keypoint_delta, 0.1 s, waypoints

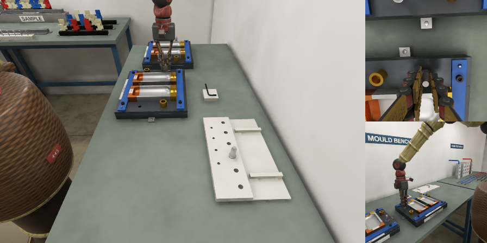R -81 404 844, -1 100 0, 100 1 3, 14. Camera 481, 0 67 74, 100 1 0

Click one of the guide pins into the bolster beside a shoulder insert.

R499508499516500501489499500
